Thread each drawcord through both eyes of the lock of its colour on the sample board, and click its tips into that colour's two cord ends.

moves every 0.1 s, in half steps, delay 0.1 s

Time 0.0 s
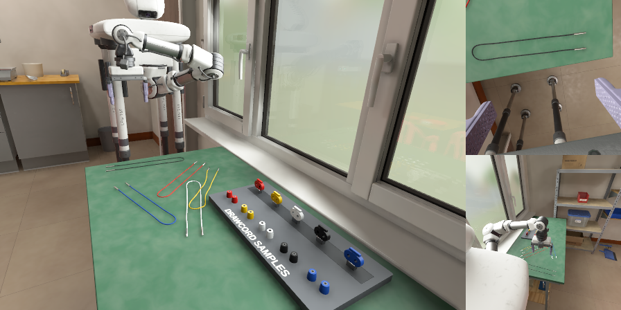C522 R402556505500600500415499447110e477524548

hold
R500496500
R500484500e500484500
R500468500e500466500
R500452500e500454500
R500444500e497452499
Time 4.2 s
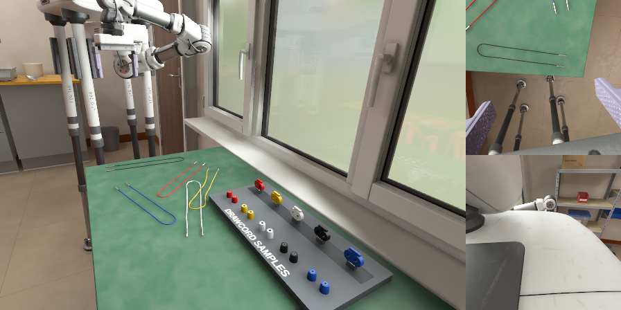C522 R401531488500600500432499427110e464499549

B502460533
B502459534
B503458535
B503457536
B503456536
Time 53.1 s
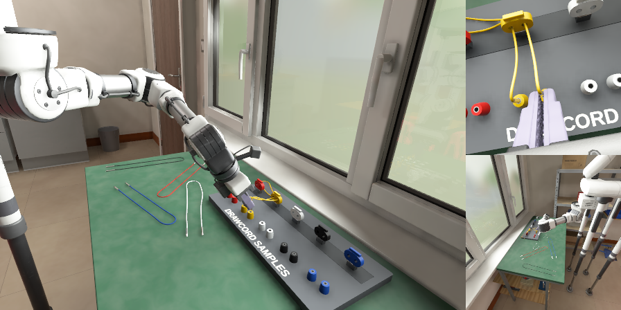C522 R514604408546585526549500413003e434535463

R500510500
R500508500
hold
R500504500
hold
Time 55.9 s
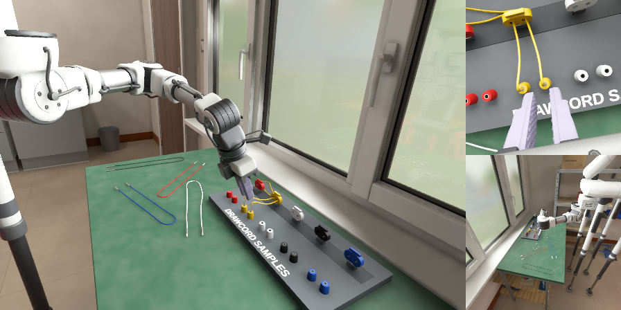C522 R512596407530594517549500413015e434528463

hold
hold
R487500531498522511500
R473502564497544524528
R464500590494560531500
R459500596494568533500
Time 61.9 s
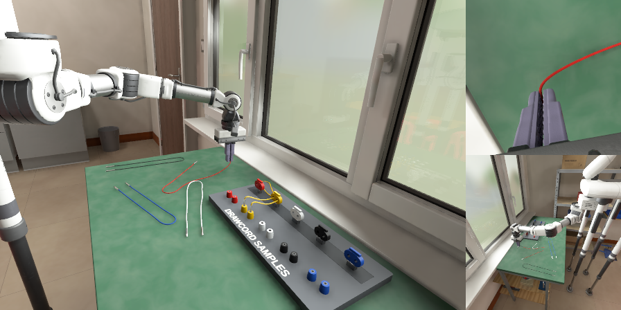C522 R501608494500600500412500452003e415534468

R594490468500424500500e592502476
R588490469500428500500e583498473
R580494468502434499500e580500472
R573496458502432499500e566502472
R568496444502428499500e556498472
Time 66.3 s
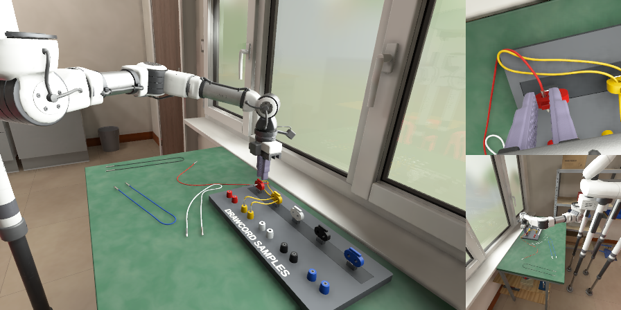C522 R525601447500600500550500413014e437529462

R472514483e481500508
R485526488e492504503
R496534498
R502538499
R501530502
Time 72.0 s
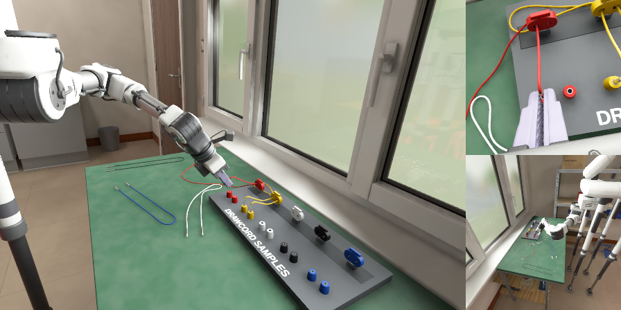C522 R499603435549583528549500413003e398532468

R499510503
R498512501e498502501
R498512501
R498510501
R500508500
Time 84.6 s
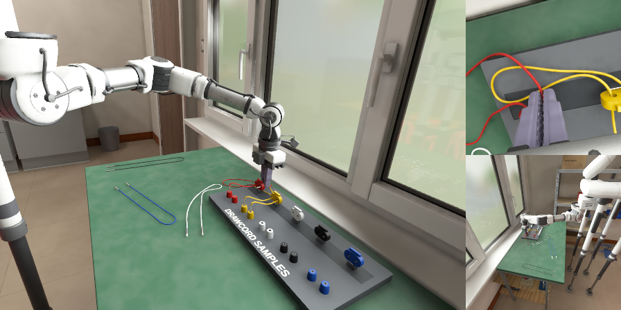C522 R528608444500600500549500413003e443526460

hold
hold
R502488499
R503466501e497474499
R495458496
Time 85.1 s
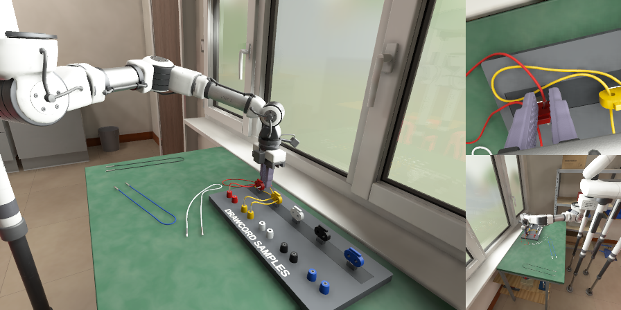C522 R529606444500600500549500413014e443525460

R478466486
R467488479
R465504480
R474518486
R488528493
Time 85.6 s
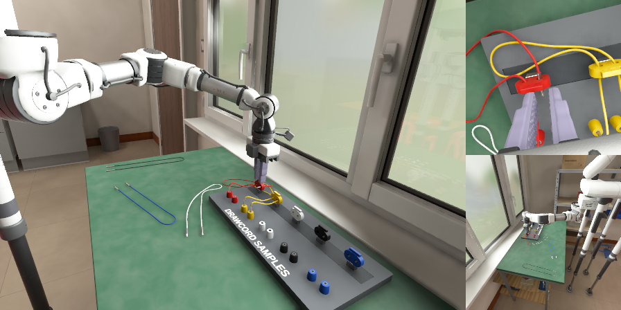C522 R522602440500600500549500413014e438520461

R499536498e504516499
R502536499e506514498
R501528502e506512498
R501514502
hold
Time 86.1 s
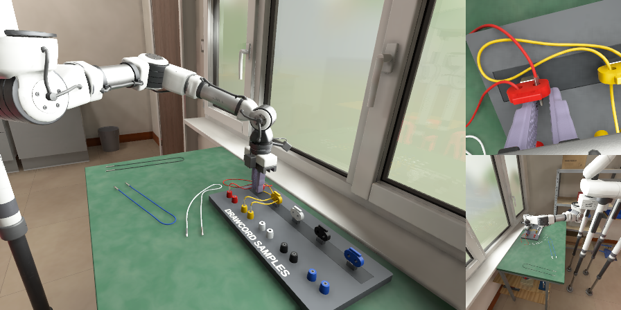C522 R522610440500600500549500413014e438524461

hold
R500498500500500500486
hold
R500500500
hold
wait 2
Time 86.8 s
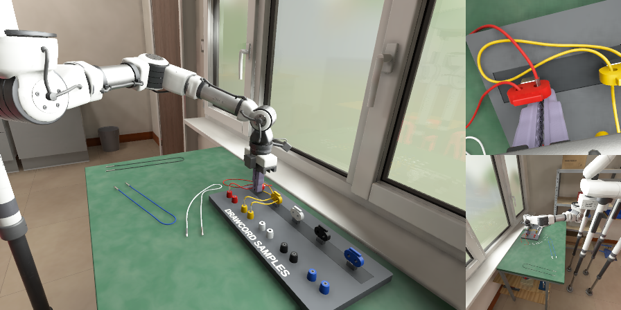C522 R522610440500600500549501413004e438524461

R499500498
R494502495
R486504490
R479506487
R478508486497500499511
hold
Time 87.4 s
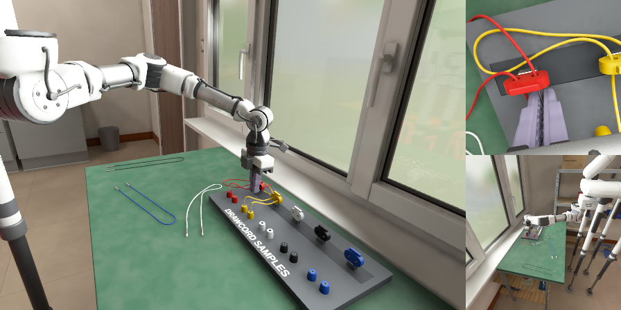C522 R519610438500600501550501413004e436524462

hold
hold
hold
hold
R500500500499500503500
R502500503497500509500
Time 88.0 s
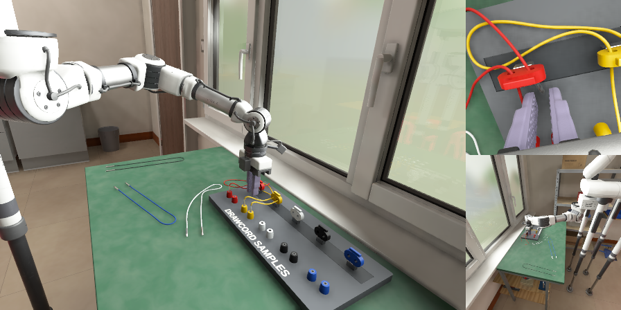C522 R518611437500600500550500413015e435524463

R506498505491500516500
R508498504489500520500
R508498504487500521500
R511500505489500522500
R509498506489500520500e540510480
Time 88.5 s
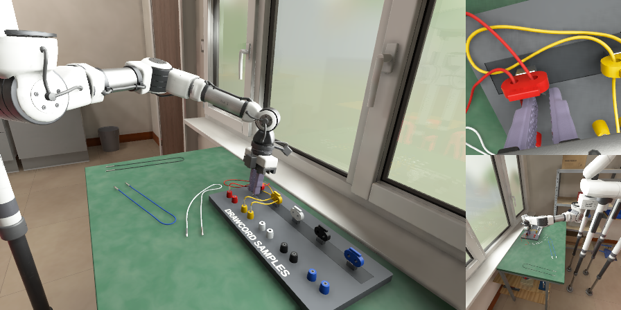C522 R519610438487599492550500413015e442527460

R504500502493500512500
hold
R501500502
hold
hold
hold
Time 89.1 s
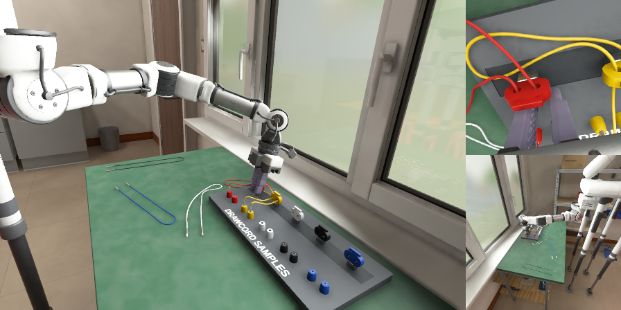C522 R520610439477597487550500413015e447529457

R501498502500500500485
hold
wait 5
R503500501
hold
R492496491504502492500
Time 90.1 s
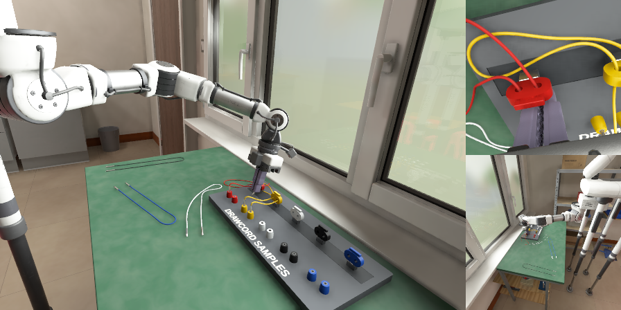C522 R520610439477597487550500413003e447529457

R478488481509502482500
R464482476515500473500
R462478475519500468500e427452528
R464480476520500465500e428450522
R465480478520500462500e427454518
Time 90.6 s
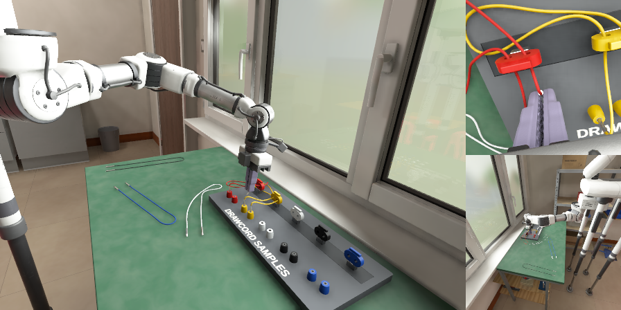C522 R514607435495600498549501413003e435522463

R465478478519500460500
R465476478521500459500
R470482481522500461500
R475490485522500461500
R485500488520500465500
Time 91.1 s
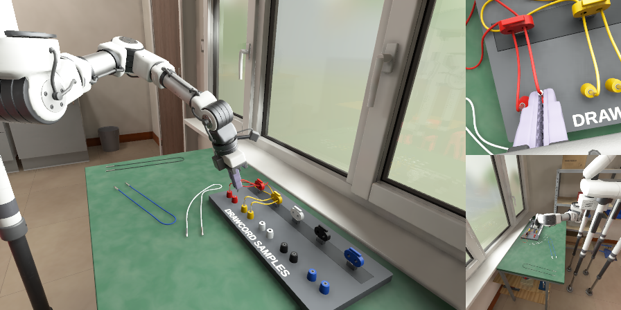C522 R505601429530594517549500413003e418513466

R494510495516500467500e478538507
R499512498511500478500e487532506
Re497512502
hold
hold
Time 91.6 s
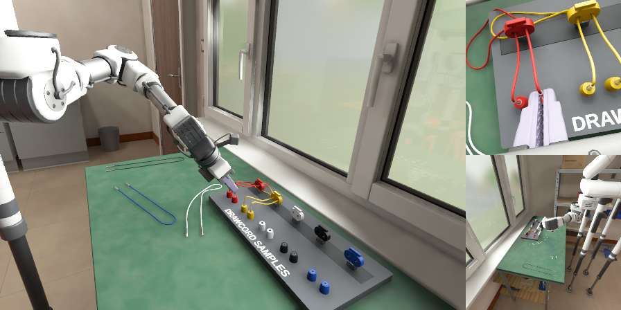C522 R503603428550582528549500413003e412519468

hold
R501504502
R501508502
R501510502
R500508500
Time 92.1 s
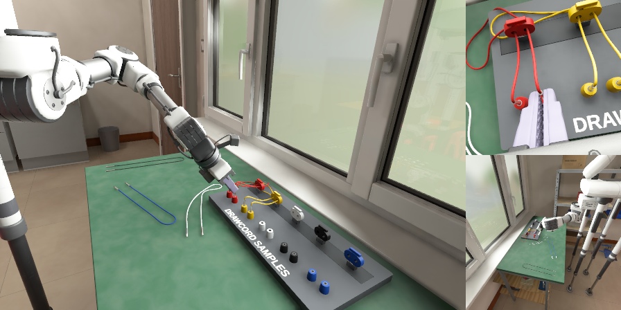C522 R503604428550582529549500413003e413520468

R500508500
R500508500
R500510500
R500508500
R500510500
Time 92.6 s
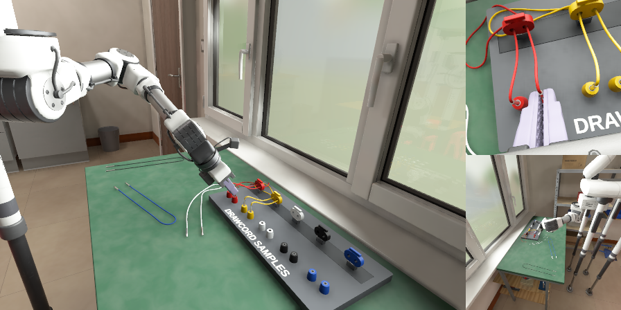C522 R503605428550581529549500413003e413522468

hold
hold
hold
R500510500
R500516500
R500520500
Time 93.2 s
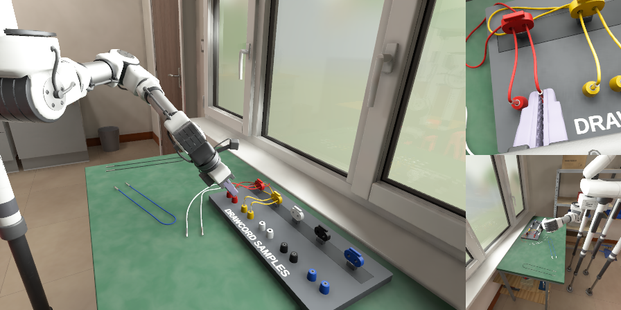C522 R503606428551581529549500413003e413523468

R500524500
hold
hold
R500516500
hold
hold
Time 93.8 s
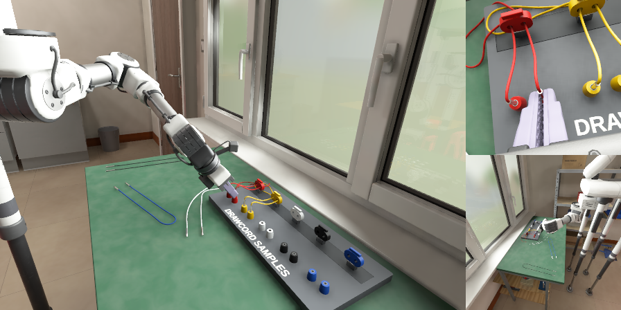C522 R503608428551581529549500413003e413525468

R500508500
R500502500498500504513
R500500500
hold
hold
hold
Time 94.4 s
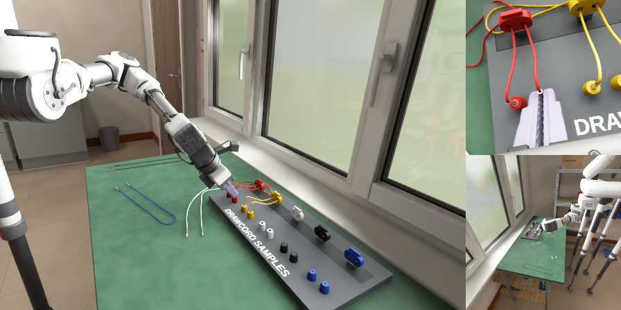C522 R503607428550581529549500413006e413524468

hold
R500496500498500501500
R497476499495500511500e505458497
R492454498489500520500e508428490
R491442497487500523500
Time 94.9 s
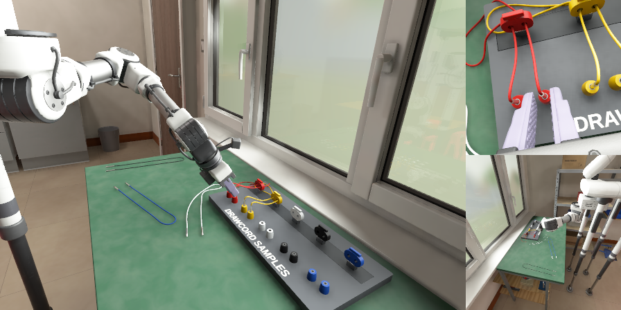C522 R503604428546585527549500413016e413521468

R492444496487500523500
R496466498491500516500
R499488498
hold
hold
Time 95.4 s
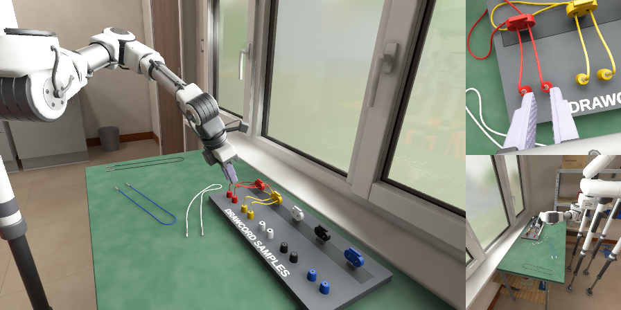C522 R502595427535592520549500413016e414507466

R511518505510500483500
R518536509519500468500
R518538505516500467500
R513532501512500475500e500554507
R507526500
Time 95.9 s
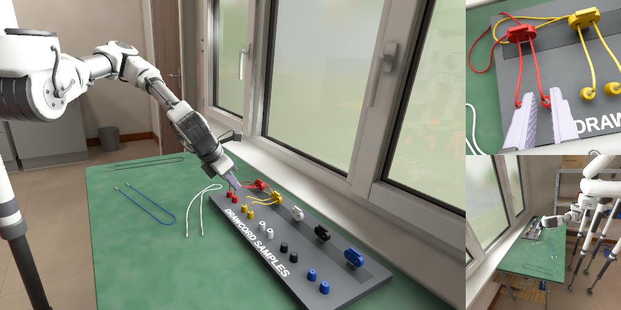C522 R505601429550581529550500413016e413516467

R502522499
R500514500
hold
hold
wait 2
R501500502502500499484
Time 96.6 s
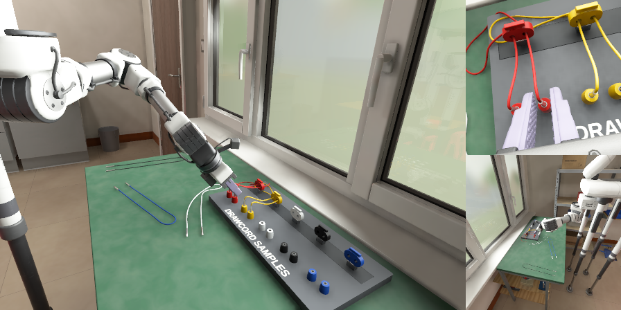C522 R505605429553579530550500413016e414522468

hold
hold
hold
hold
hold
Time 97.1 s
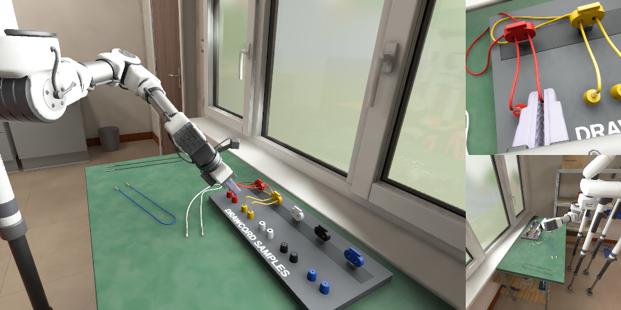C522 R505605429553579531550501413004e414522468

hold
R501506497
R501512497
R501518497
R501522497
R501520497
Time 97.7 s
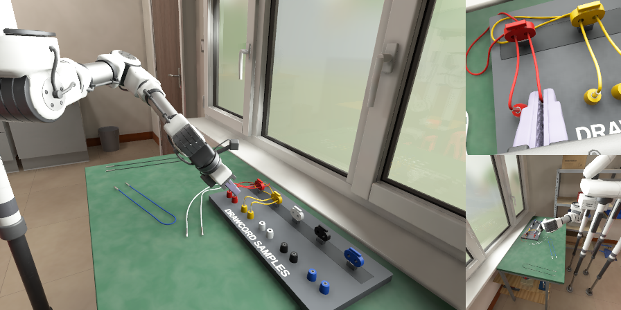C522 R505606429554578532550501413003e414523468

hold
hold
R501506497
R501502497497502502512
R501500497
R501500497497500499500
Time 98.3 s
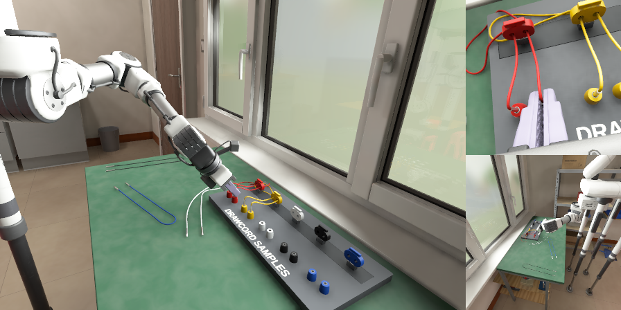C522 R505607429553579531549501413003e414524468

hold
hold
hold
R500496500499500503500
R497478499495500511500e505456497
R494454499489500520500
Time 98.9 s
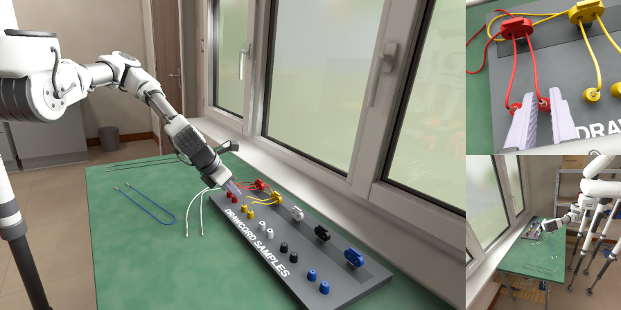C522 R505607429553579530549500413015e414524468

R491442497485500525500
R492444496487500523500
R496466498491500516500
R499488498
hold
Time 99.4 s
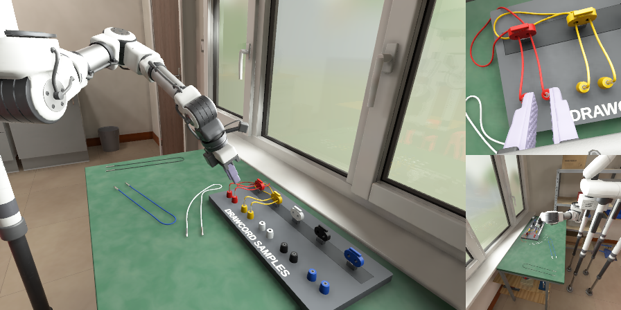C522 R503595428539590522549500413015e414507465

hold
R486502483492478506500e518502498
R472502466485454513500e532504498
R463502453478438517500e540508495
R458504446476432519529
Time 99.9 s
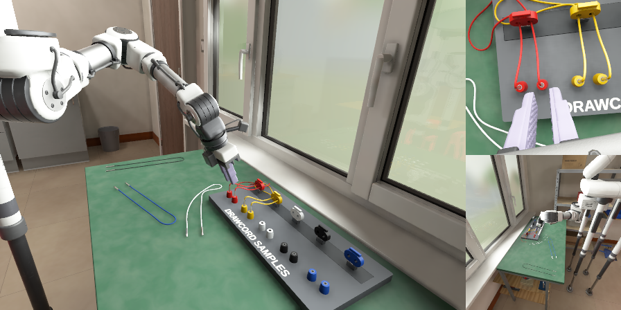C522 R501595424531593522563497422015e417507465

R455508441475428520500
R457512440474426518500e529532500
R457526440476426514500e521536503
R458540442478428510500e514546503
R461552447480434506500e504552507
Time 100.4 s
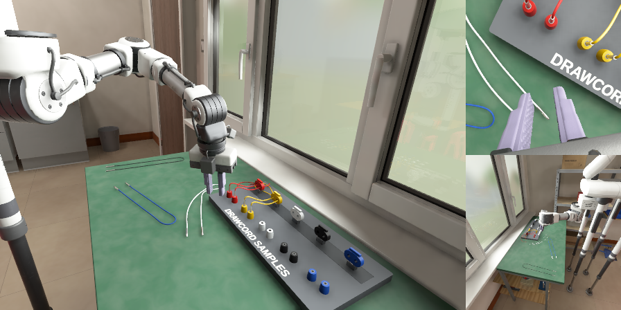C522 R489598409505599511597497477031e425514465

R468552456485444503500
R483532475491466501500
R493512490
hold
hold
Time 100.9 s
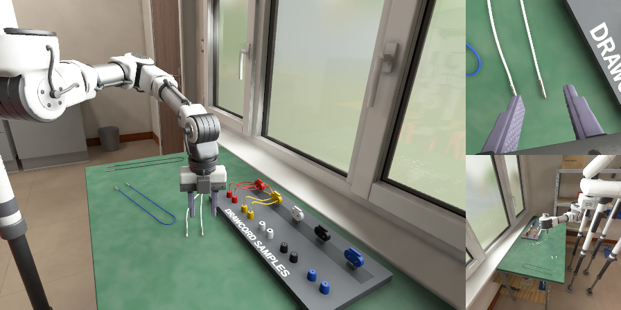C522 R483607400500600500599500517044e426524466

hold
hold
R500522507
R499542513500500500470
R496546512
R498538508
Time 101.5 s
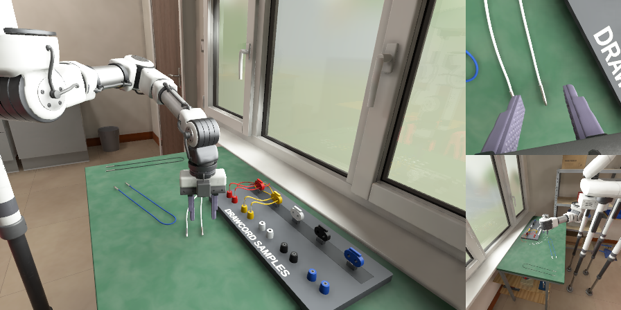C522 R483613402500600500599500517044e425528466

R498530504
R498522501e506510501
R500512500e503498501
Re503496501
hold
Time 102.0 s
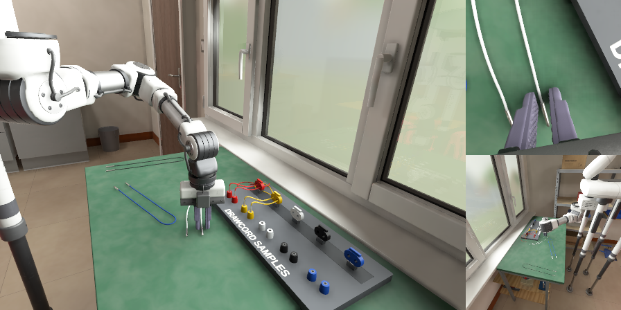C522 R482619403500600500599500517014e425530466

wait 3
R500502500
R500504500
hold
hold
R500502500
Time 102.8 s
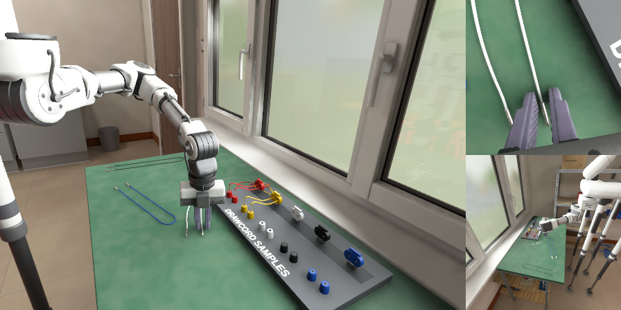C522 R482619403500600500599500517014e426530466

R500500500500502500486
hold
R500500500500500500500
hold
hold
hold
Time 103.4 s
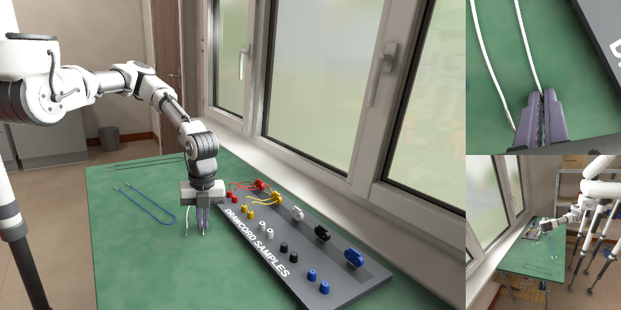C522 R482619403500600500599500516004e426530466

R502496499
R502472496
R501448494
R499458496
hold
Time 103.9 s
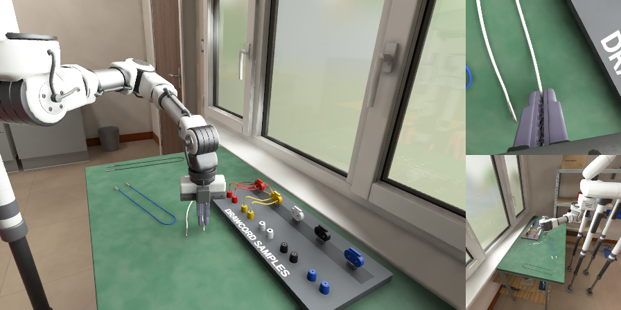C522 R483613402500600500599500516003e425527466

hold
hold
R514496493500522500500e520492494
R530490484500544500500e537486490
R541486479500562500500e548484485
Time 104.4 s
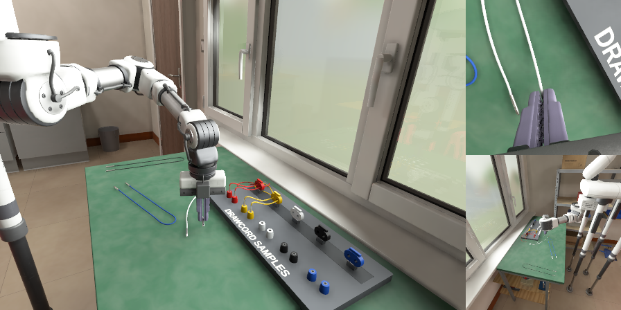C522 R484611401500600500599500511003e426526466

R545486477500570500500e549486483
R549484476500574500500e553492478
R553486478500574500500e552492477
R565488489500574500500e549496476
R577490503499572498500e545498477
